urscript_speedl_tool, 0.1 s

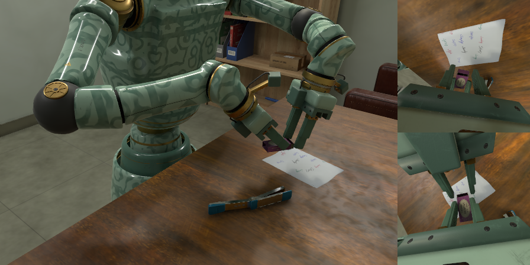R 181 373 701, 69 70 19, 27 0 -96, 28. L 218 374 712, -25 96 -7, 27 0 -96, 40. Camera 445, 0 45 89, 100 -1 0

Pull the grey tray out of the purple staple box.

speedl(in_tool([0.000, 0.000, 0.000, 0.00, 0.00, 0.00]), a=5) # right
rq_move(194) # right
speedl(in_tool([0.001, 0.003, 0.006, 0.02, -0.01, 0.00]), a=5) # left
rq_move(162) # left
